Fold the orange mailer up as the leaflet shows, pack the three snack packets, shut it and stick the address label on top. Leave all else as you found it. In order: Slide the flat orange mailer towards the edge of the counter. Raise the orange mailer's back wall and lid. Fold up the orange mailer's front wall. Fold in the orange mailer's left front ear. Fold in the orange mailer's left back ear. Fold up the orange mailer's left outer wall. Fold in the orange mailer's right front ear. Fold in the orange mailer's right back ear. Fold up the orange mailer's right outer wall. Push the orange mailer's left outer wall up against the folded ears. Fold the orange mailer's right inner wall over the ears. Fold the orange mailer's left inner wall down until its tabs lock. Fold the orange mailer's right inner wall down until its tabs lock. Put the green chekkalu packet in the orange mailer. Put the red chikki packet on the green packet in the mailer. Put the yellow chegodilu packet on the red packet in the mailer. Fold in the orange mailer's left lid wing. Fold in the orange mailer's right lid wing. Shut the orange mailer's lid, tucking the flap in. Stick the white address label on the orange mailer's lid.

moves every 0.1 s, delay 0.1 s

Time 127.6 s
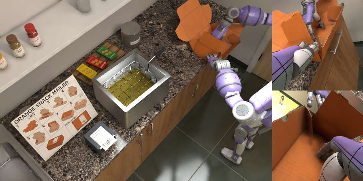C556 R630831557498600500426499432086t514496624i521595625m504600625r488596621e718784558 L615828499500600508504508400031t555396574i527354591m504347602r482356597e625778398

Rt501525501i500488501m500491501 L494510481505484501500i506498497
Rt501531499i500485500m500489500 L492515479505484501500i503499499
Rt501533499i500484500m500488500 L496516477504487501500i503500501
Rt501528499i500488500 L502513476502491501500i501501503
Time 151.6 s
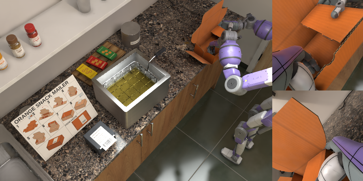C556 R635816570433505426427514567096t521493624i521603625m504607625r487606621e739805538 L627829532511597478542476413052t516487624i521421625m504420625r487423621e630793448

Rt479503498 L500508498
Rt479503498i499489503
Rt478503498i499489503
Rt478504498i499490502
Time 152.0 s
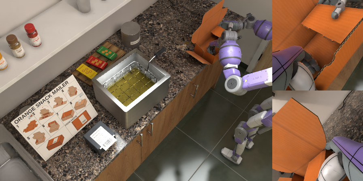C556 R635816570433505426428515567096t519492623i521601625m504607625r487607621e739805538 L627829532511597479542476413052t516488624i521421625m504420624r487423621e630793448

Rt478505498i499490502
Rt478505498
Rt477505497i499490502
Rt478504497
Rt480504497
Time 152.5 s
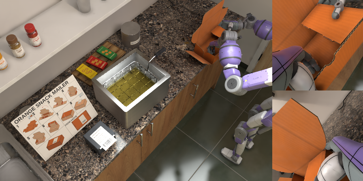C556 R635816570433504426427515567096t517491624i521599625m504607625r487607621e739805538 L627829532511597479542476413052t516488624i521421625m504420624r487423621e630794448

Rt481504497
Rt484503498
hold
Rt484503498
Rt486502498
Rt489502499
hold
Rt489501499i499491502
Rt491501499
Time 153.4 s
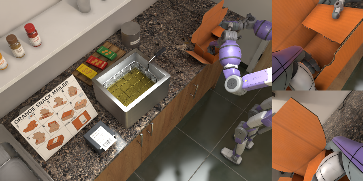C556 R635816570433505426427514567096t521491623i521598626m504607625r487607621e739806538 L627829532511597478542476413052t516488624i521422625m504420624r487423621e630794448

Rt492501499
Rt492501499
Rt492502500i499492502
hold
Ri499493502
Ri499493501
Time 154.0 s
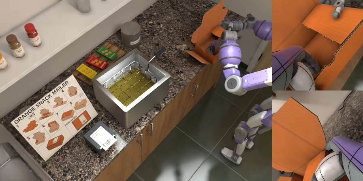C556 R635817570433505426427514567096t522490623i521598626m504607625r487607621e739806538 L627829532511597478542476413052t515488624i521422625m504420624r487423621e630793448

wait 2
Ri499493502
Ri499493502
Ri499493501
Ri499493501
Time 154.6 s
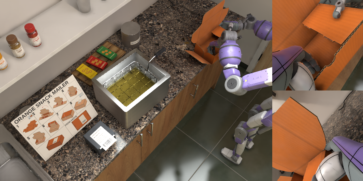C556 R635817570433505426427514567096t522490623i520596626m504607625r487607621e739806538 L627829532511597478542476413052t515488624i521422625m504420624r487423621e630793448

Rt492503500i500495501
Ri500495501
hold
Ri499494501
hold
Ri499494502
Rt492501500
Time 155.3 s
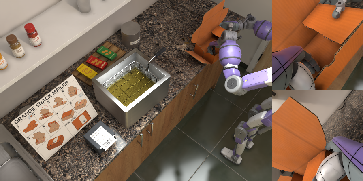C556 R636817570433505426427514567095t523491623i521595626m504607625r487607621e739806538 L627829532511597478542476413052t515488624i521422625m505420624r487423621e630793448

Ri499495501 L503499494499500500500t500499501i500495501m499497501r500499501
Rt493502500i499494501 L508483488503501502500t500505501i500490501m499491501r500491501
Rt494502500i499497500 L509467486507501504500t500503500i500494500m500496500r500492500
Rt491503500i500503499 L505459489510501505500t500508500i500492500m500493500r500488499
